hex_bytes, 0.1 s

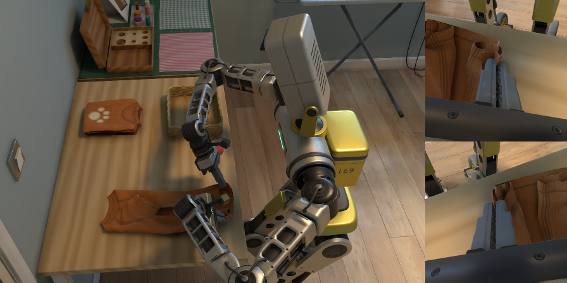R 35 1197 962, 46 79 -41, -14 -39 -91, 3. L 27 1198 825, 46 79 40, 14 38 -92, 3. Base. Camera 1271, 0 72 69, 100 0 0

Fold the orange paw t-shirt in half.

8048247AA78683E838F628067DC7AA87D8447DCF45800800800
